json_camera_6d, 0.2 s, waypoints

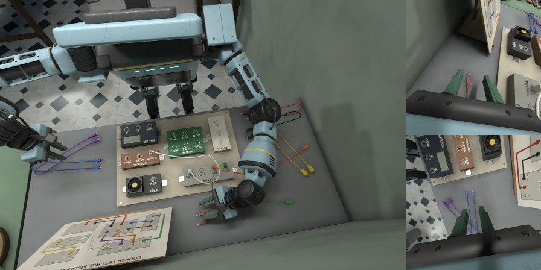R -487 63 744, 17 38 91, 16 90 -40, 25. L 5 289 825, -75 46 48, -29 -88 38, 46. Base. Camera 932, 0 -40 -91
{"right": {"position": [-0.487, 0.063, 0.744], "rotation": [0.972, -0.217, -0.092, 0.163, 0.900, -0.404], "gripper": 0.025}, "left": {"position": [0.005, 0.289, 0.825], "rotation": [-0.598, -0.138, -0.789, -0.295, -0.878, 0.377], "gripper": 0.046}, "base": [0.000, 0.000, 0.000]}

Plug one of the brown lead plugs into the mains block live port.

{"right": {"position": [-0.488, 0.063, 0.744], "rotation": [0.972, -0.217, -0.092, 0.163, 0.900, -0.404], "gripper": 0.025}, "left": {"position": [0.005, 0.299, 0.844], "rotation": [-0.578, -0.137, -0.804, -0.328, -0.864, 0.382], "gripper": 0.046}, "base": [0.000, 0.000, 0.000]}
